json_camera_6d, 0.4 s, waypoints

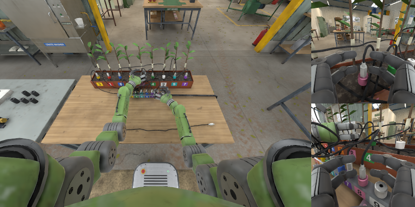R 15 -118 848, -59 -67 45, 81 -47 35, 28, tips 18 -22 131, 18 22 131, -18 22 131, -18 -21 131. L -117 -266 871, 40 -75 53, 92 32 -24, 24, tips 18 20 130, 18 -20 131, -18 -20 131, -18 20 131. Base. Head 0 55. Camera 1518, 0 -57 -82
{"right": {"position": [0.015, -0.118, 0.848], "rotation": [0.024, -0.575, -0.818, 0.809, -0.470, 0.354], "gripper": 0.028, "thumb": [0.018, -0.022, 0.131], "index": [0.018, 0.022, 0.131], "middle": [-0.018, 0.022, 0.131], "ring": [-0.018, -0.021, 0.131]}, "left": {"position": [-0.117, -0.266, 0.871], "rotation": [-0.010, -0.577, -0.817, 0.919, 0.318, -0.235], "gripper": 0.024, "thumb": [0.018, 0.020, 0.130], "index": [0.018, -0.020, 0.131], "middle": [-0.018, -0.020, 0.131], "ring": [-0.018, 0.020, 0.131]}, "base": [0.000, 0.000, 0.000], "head": [0.001, 0.958]}

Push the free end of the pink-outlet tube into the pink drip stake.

{"right": {"position": [0.017, -0.098, 0.770], "rotation": [0.021, -0.575, -0.818, 0.654, -0.610, 0.446], "gripper": 0.004, "thumb": [0.018, -0.015, 0.128], "index": [0.018, 0.012, 0.127], "middle": [-0.018, 0.011, 0.126], "ring": [-0.018, -0.012, 0.126]}, "left": {"position": [-0.134, -0.246, 0.807], "rotation": [-0.010, -0.574, -0.819, 0.919, 0.317, -0.234], "gripper": 0.024, "thumb": [0.018, 0.020, 0.131], "index": [0.018, -0.021, 0.131], "middle": [-0.018, -0.020, 0.131], "ring": [-0.018, 0.020, 0.130]}, "base": [0.000, 0.000, 0.000], "head": [0.001, 0.959]}
